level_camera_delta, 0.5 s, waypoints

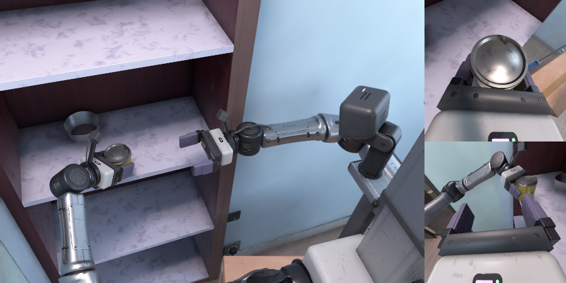R -16 774 681, -92 0 -39, -39 0 92, 94. L -219 850 710, 52 42 75, 82 0 -57, 70. Base. Camera 915, 4 73 69, 100 -5 0

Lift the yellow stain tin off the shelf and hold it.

R500500500 L598490460500540500490 B500500500
